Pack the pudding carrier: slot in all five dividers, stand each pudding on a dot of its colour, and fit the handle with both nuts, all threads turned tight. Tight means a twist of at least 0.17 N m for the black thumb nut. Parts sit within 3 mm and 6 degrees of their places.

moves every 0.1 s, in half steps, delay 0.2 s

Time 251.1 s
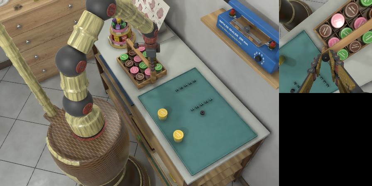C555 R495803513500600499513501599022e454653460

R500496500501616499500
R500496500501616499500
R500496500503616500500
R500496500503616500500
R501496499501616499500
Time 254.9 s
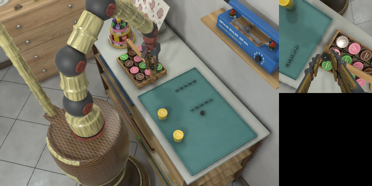C555 R494803513500600500406500533031e454653459

R500496497500386500500
R500496497500386500500
R499498499501384499500
R500498497501384499500
R500496497500384500500
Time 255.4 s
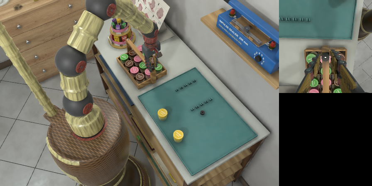C555 R495803513500600500424500435031e454653459

R500496497499384499500
R500496497499384499500
R500498497500386500500
R500496497500394500500
R500498497500432500500
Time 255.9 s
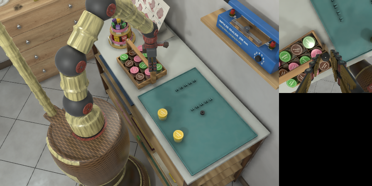C555 R494803513500600500518500402031e454653459

R499496499500472500500
hold
R500496497500500500469
hold
hold
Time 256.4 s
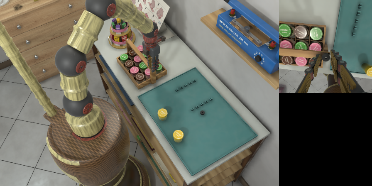C555 R494803514500600500565500424031e454653459

hold
hold
hold
hold
hold
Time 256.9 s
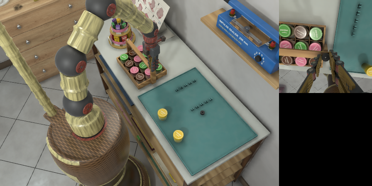C555 R495803513500600499564500423023e454653459

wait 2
R500498497503546500500
R500498497503594500500
R499498499500614500500
R499498499500614503500
R499498499501616501500
